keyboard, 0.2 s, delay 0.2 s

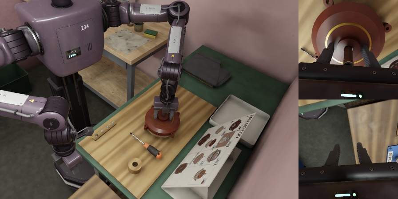R -219 750 367, 0 100 0, 70 0 -71, 39. L 137 828 685, 0 100 0, 100 0 0, 64. Base. Camera 924, 6 72 69, 100 -8 0

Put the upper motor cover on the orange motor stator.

L> a4 r37 e1 x39
